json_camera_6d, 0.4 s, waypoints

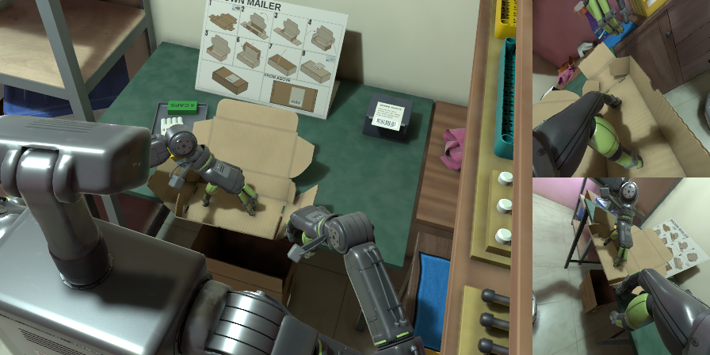R 76 145 1150, -6 60 80, -48 -72 50, 31, tips 15 23 125, 24 69 125, 6 70 125, -10 40 66, -21 39 60. L -93 71 1326, 2 65 76, -98 -15 15, 96, tips 19 13 122, 24 -106 124, 5 -107 125, -10 -40 66, -21 -39 60. Base. Camera 1889, 2 -66 -75
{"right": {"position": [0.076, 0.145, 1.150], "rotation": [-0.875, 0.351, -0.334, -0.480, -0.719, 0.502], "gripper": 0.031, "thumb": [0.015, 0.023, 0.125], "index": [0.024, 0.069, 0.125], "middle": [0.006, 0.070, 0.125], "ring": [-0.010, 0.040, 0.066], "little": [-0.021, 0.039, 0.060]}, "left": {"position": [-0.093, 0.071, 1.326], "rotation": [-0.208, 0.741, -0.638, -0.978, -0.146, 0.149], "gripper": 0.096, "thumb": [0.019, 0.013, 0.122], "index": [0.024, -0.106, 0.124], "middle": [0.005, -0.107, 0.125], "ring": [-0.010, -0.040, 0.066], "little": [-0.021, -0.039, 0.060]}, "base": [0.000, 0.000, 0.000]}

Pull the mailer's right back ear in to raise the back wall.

{"right": {"position": [0.076, 0.076, 1.192], "rotation": [-0.644, 0.526, -0.555, -0.763, -0.490, 0.421], "gripper": 0.023, "thumb": [0.015, 0.027, 0.124], "index": [0.024, 0.068, 0.125], "middle": [0.006, 0.067, 0.126], "ring": [-0.010, 0.040, 0.065], "little": [-0.021, 0.039, 0.059]}, "left": {"position": [-0.100, 0.084, 1.340], "rotation": [-0.198, 0.731, -0.654, -0.980, -0.167, 0.109], "gripper": 0.090, "thumb": [0.017, 0.007, 0.123], "index": [0.024, -0.106, 0.124], "middle": [0.005, -0.089, 0.128], "ring": [-0.010, -0.040, 0.066], "little": [-0.021, -0.039, 0.060]}, "base": [0.000, 0.000, 0.000]}
